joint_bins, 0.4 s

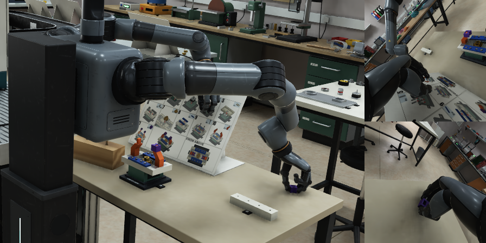R joints 81 65 -108 79 -120 51 -85, 626 -356 18, 0 0 -100, 73 -69 0, 18, tips 17 28 123, 25 63 125, 6 62 124, -13 40 65. L joints 89 48 -78 86 130 -66 -62, 560 5 208, 0 0 -100, 34 94 0, 19, tips 17 -29 123, 25 -64 125, 6 -64 125, -13 -41 67. Torso joints 702. Base. Camera -892 -1221 734, 71 64 -29, 69 -72 8

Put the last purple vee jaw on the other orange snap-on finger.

131 132 129 132 130 130 125 9 128 128 128 128 127 128 128 128 128 128 128 126 128 128 128 128 128 128 128 50 128 128 128 128 128 128 128 128 128 128 128 128 128 128 128 128
